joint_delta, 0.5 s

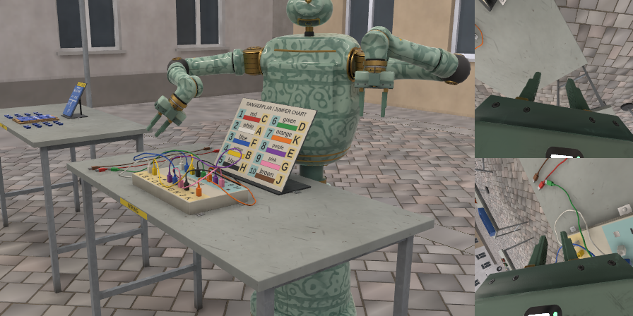R joints 85 60 -92 115 82 -118 46, 498 -393 1031, 40 -53 -75, -61 45 -65, 27. L joints 86 81 -62 126 137 -128 110, 372 378 1145, 16 5 -99, -35 94 -1, 50. Torso joints 382. Base. Camera 1866 924 1395, -80 -55 -24, -57 82 -1

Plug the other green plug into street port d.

R466572479372348632001500 L500499500500500499501500 B500500500
